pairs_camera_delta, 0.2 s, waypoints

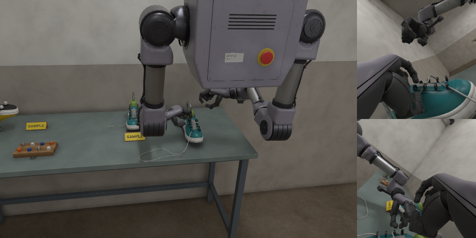R 119 -70 1269, -65 65 38, -75 -64 -18, 6, tips 15 32 108, 22 61 109, 5 43 74, -11 40 66, -27 38 59. L 48 14 1345, 67 52 53, -63 77 5, 8, tips 15 -30 108, 22 -64 110, 5 -43 74, -11 -40 66, -27 -37 59. Base. Camera 1496, 3 -90 -43

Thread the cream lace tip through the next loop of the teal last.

R: position x=+0 y=+0 z=+0 grip=-1 thumb thumb_x=+0 thumb_y=+0 thumb_z=-1 index index_x=+0 index_y=+0 index_z=+0 middle middle_x=+0 middle_y=+0 middle_z=+0 ring ring_x=+0 ring_y=+0 ring_z=+0 little little_x=+0 little_y=+0 little_z=+0 | L: position x=+8 y=+5 z=+5 rotation rx=+0.1 ry=-0.1 rz=-0.6 grip=-1 thumb thumb_x=+0 thumb_y=+0 thumb_z=+1 index index_x=+0 index_y=+0 index_z=+0 middle middle_x=+0 middle_y=+0 middle_z=-1 ring ring_x=+0 ring_y=+0 ring_z=+0 little little_x=+0 little_y=+0 little_z=-1 | base forward=+0 left=+0 turn_left=+0.0
